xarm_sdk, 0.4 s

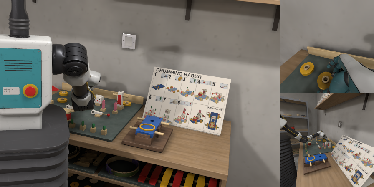R 701 -272 51, 31 56 -77, 88 -48 0, 44, tips 15 7 125, 15 87 126, 7 43 74, -10 40 66, -22 39 60. Base. Camera -1136 -70 690, 90 -29 -32, -28 -96 9
arm.set_servo_cartesian([700.8, -272.2, 50.5, 179.7, -40.0, 61.7])
arm.set_gripper_position(386)
arm.move_thumb(15.3, 6.6, 124.8)
arm.move_index(15.5, 86.8, 125.6)
arm.move_middle(6.5, 43.4, 74.0)
arm.move_ring(-10.0, 40.4, 66.1)
arm.move_little(-21.5, 39.3, 59.9)
base.move(0.0, 0.0, 0.0)

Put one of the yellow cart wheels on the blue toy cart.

arm.set_servo_cartesian([700.3, -271.9, 39.6, 179.7, -40.0, 61.6])
arm.move_thumb(15.2, 6.6, 124.8)
arm.move_index(15.5, 87.0, 125.6)
arm.move_middle(6.5, 43.4, 74.1)
arm.move_ring(-10.1, 40.3, 65.4)
arm.move_little(-21.3, 39.3, 59.9)
base.move(0.0, 0.1, 0.0)
